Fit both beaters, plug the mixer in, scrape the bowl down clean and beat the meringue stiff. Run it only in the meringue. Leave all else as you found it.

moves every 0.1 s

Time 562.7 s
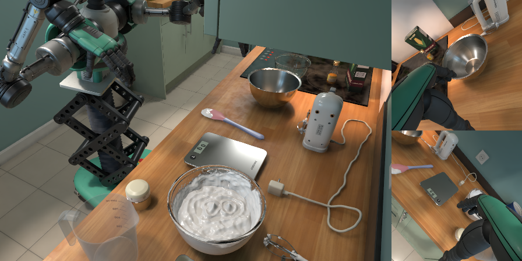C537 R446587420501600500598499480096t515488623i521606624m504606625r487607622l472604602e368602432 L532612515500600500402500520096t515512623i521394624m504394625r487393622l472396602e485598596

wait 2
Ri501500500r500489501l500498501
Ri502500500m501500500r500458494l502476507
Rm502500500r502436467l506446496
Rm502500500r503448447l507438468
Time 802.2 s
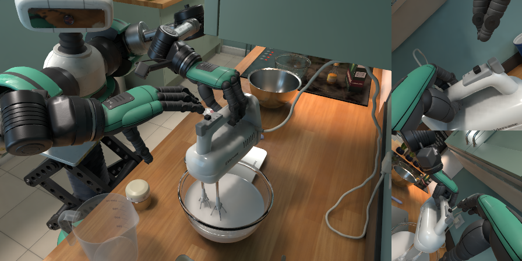C537 R489577348554581525563442552096t515487623i521606624m504606625r487607622l472604602e378595324 L520590372541586471430550550000t513460621i524447622m504450623r490456556l478458551e498574483

L519496508e503502510
L519496516
L516495522i494513493m502510494
L511497524
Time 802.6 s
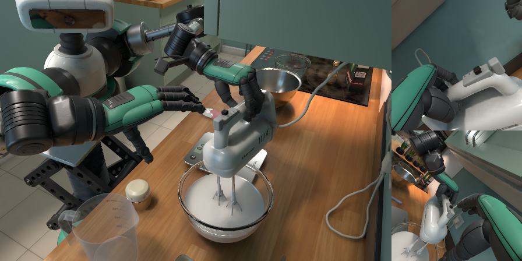C537 R489577348554580525563442552096t515487623i521606624m504606625r487607622l472604602e378595324 L528590377541586471430551550000t513460621i524447622m502450623r490457555l478458551e500575489

L505497524i495515492
L498496522t506467482i500522489m503508496
L491496517
L485496510t505466481i495515493m502509495e499496508
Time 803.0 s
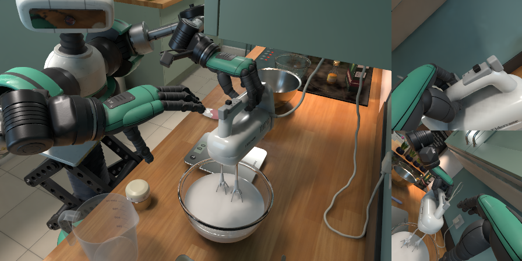C537 R489577348554581525563442552096t515487623i521606624m504606625r487607622l472604602e378595324 L529590386541586471430551550000t514460621i523447621m505451623r490456556l478458551e501577497

L480496502i497517492m500511493e498494500
L477496494e497493490
L477496486i495514493m499513491e496492483
L480497481i497518491m499512492
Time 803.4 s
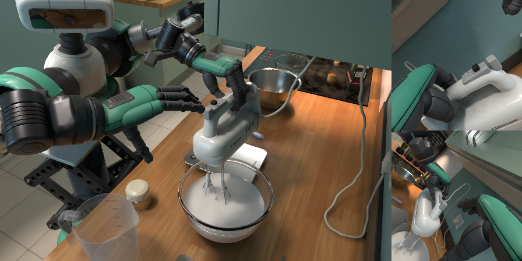C537 R489577348554581525563442552096t515487623i521606624m504606625r487607622l472604602e378595324 L520590384541586471430551550000t514460621i520446622m506452622r490457556l478458551e500574494

L485496478i499520489m499511493
L491496478i499521489m500509495
L499496480i498519490
L506497485i497517491m500510494
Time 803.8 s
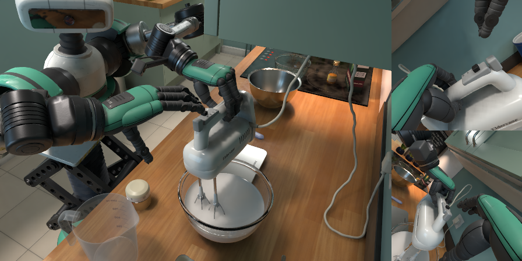C537 R489577348554581525563442552096t515487623i521606624m504606625r487607622l472604602e378595324 L517590374541586471430550550000t514460621i523448621m505452622r490456556l478458551e498573484

L512497493
L517496501
L519496509i496516493e503501511
L519496516e504501516
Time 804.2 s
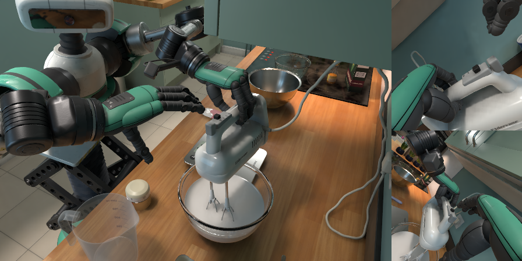C537 R489577348554581525563442552096t515487623i521606624m504606625r487607622l472604602e378595324 L524590373541586471430550550000t514460621i524448621m505452622r490456556l478458551e499575484

L516496521e505503520
L511497524e505504523
L505495524e503501522
L498496522e502500521
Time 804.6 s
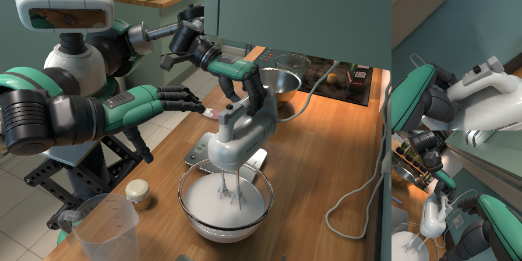C537 R489577348554581525563442552096t515487623i521606624m504606625r487607622l472604602e378595324 L530590382541586471430551550000t514460621i524448622m505451622r490456556l478458551e501576494

L491496517e500497516
L485494510
L479498502
L478496494
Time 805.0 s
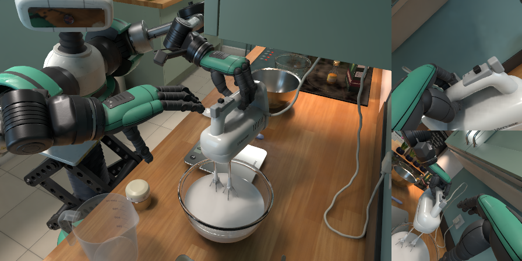C537 R489577348554581525563442552096t515487623i521606624m504606625r487607622l472604602e378595324 L525590387542586471430551550000t514460621i524448622m505452622r490456556l478458551e501575498

L478496486
L480497481
L485497478
L491496478
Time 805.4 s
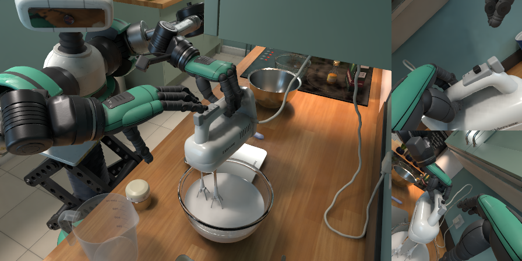C537 R489577348554581525563442552096t515487623i521606624m504606625r487607622l472604602e378595324 L517590379541586471430550550000t514460621i524448622m505452622r490456556l478458551e499574489

L499496480e495497481
L506496485e496498486
L512496493e499501494
L516496500e501501503
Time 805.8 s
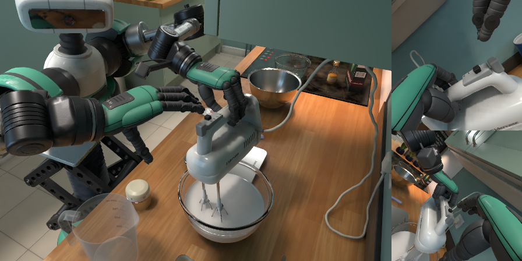C537 R489577348554581525563442552096t515487623i521606624m504606625r487607622l472604602e378595324 L520590372541587471430550550000t514460621i524448622m505451622r490456556l478458551e498574483

L519496509
L519497516
L517496521t507465480i495517491m500510494
L512496524
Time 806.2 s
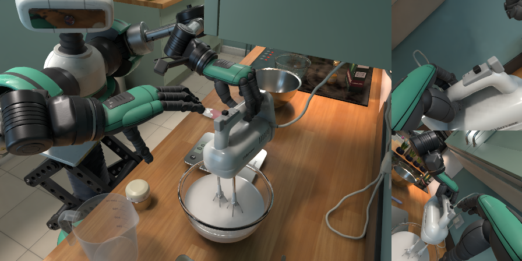C537 R489577348554581525563442552096t515487623i521606624m504606625r487607622l472604602e378595324 L528590377541586471430551550000t514460621i524447622m505451622r490456556l478458551e500575488

L505496525
L497496522i496519490m500509495
L490496517
L485496510e499496508
